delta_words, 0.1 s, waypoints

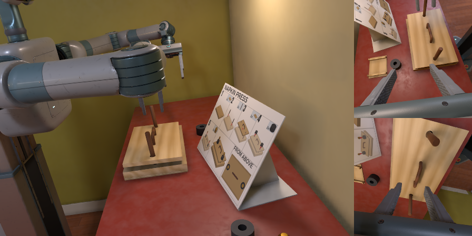R -144 352 1023, -4 92 39, -99 0 -11, 58. L -63 301 1317, 1 82 -57, -100 0 -2, 85. Base. Camera 565, -5 36 93, 99 14 0

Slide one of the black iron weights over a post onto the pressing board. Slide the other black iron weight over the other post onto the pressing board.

R right 36 up 16 near 86 tipnear 4 ccw 3 open 3 L right 23 down 18 near 17 tipaway 6 ccw 7 tipleft 1 B500500500
